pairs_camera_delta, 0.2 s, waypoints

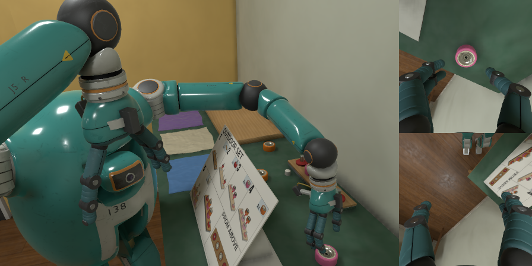R -110 81 441, 9 90 43, 57 -41 71, 126, tips 0 -75 146, 12 74 147, -12 74 147. L 331 267 730, 20 94 29, 76 -33 55, 75, tips 0 47 145, 12 -46 146, -12 -46 147. Base. Camera 667, -9 -90 -43

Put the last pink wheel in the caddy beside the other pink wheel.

R: position x=+0 y=+0 z=+0 | L: position x=+2 y=+12 z=+6 grip=+1 thumb thumb_x=+0 thumb_y=+0 thumb_z=+0 index index_x=+0 index_y=+0 index_z=+0 middle middle_x=+0 middle_y=+0 middle_z=+0 | base forward=+0 left=+0 turn_left=+0.0
